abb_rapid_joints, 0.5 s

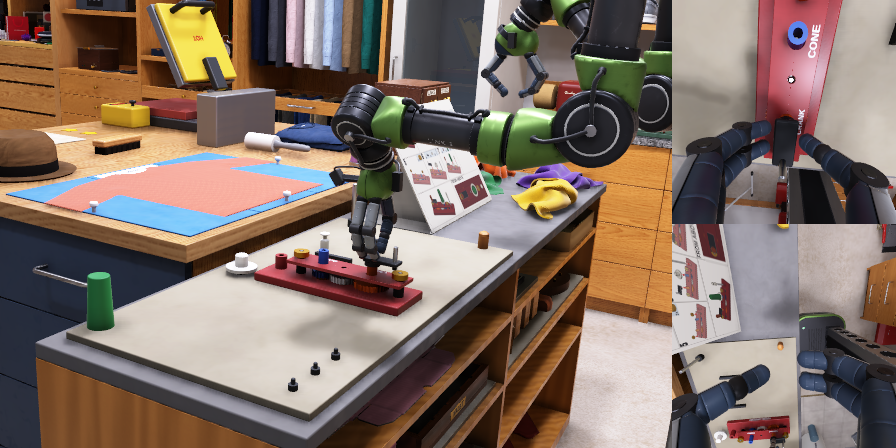R joints 25 -11 143 16 -98 160, 364 -322 323, -5 0 -100, -100 -4 5, 25, tips 0 -22 129, 12 21 131, -12 21 131. L joints 4 -5 98 38 -96 90, 422 184 103, -3 3 -100, 0 -100 -3, 29, tips 0 24 144, 12 -21 146, -12 -22 146. Torso joints 823. Base. Camera -113 1282 480, 47 -84 -27, -87 -50 5
T_ROB_R: MoveAbsJ [25.0,-10.9,142.9,16.2,-97.7,160.1], vmax, fine, tool0;
T_ROB_R: g_MoveTo 25.1;
T_ROB_R: Set_thumb [0.0,-21.6,129.4];
T_ROB_R: Set_index [11.5,20.6,130.8];
T_ROB_R: Set_middle [-11.5,20.7,130.9];
T_ROB_L: MoveAbsJ [4.4,-5.1,98.1,38.3,-96.3,89.6], vmax, fine, tool0;
T_ROB_L: g_MoveTo 28.6;
T_ROB_L: Set_thumb [0.0,24.1,143.9];
T_ROB_L: Set_index [11.5,-21.5,145.6];
T_ROB_L: Set_middle [-11.5,-21.6,146.2];
Set_torso [823.2];
Set_base [0.0,0.0,0.0];

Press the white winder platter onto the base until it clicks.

T_ROB_R: MoveAbsJ [24.9,-10.8,142.8,16.1,-97.7,160.2], vmax, fine, tool0;
T_ROB_R: g_MoveTo 25.2;
T_ROB_R: Set_thumb [0.0,-21.1,129.5];
T_ROB_R: Set_index [11.5,20.7,130.8];
T_ROB_R: Set_middle [-11.5,20.1,130.8];
T_ROB_L: MoveAbsJ [5.6,5.2,105.5,40.0,-108.1,102.7], vmax, fine, tool0;
T_ROB_L: g_MoveTo 28.8;
T_ROB_L: Set_thumb [0.0,23.1,144.7];
T_ROB_L: Set_index [11.5,-21.9,146.3];
T_ROB_L: Set_middle [-11.5,-21.0,146.4];
Set_base [-0.1,0.1,0.0];
